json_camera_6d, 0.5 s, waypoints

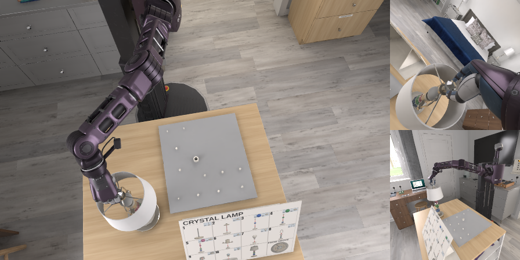R -230 187 838, 4 42 91, 36 84 -40, 12, tips 12 21 104, 13 56 105, 5 37 62, -8 33 55, -18 33 49. Base. Camera 1248, -3 -42 -91
{"arm": {"position": [-0.230, 0.187, 0.838], "rotation": [0.931, -0.345, 0.123, 0.364, 0.840, -0.403], "gripper": 0.012, "thumb": [0.012, 0.021, 0.104], "index": [0.013, 0.056, 0.105], "middle": [0.005, 0.037, 0.062], "ring": [-0.008, 0.033, 0.055], "little": [-0.018, 0.033, 0.049]}, "base": [0.000, 0.000, 0.000]}

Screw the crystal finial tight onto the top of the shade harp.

{"arm": {"position": [-0.227, 0.186, 0.839], "rotation": [0.774, 0.563, -0.289, -0.632, 0.714, -0.302], "gripper": 0.000, "thumb": [0.015, 0.038, 0.099], "index": [0.015, 0.039, 0.100], "middle": [0.005, 0.037, 0.056], "ring": [-0.008, 0.033, 0.051], "little": [-0.018, 0.033, 0.046]}, "base": [0.000, 0.000, 0.000]}
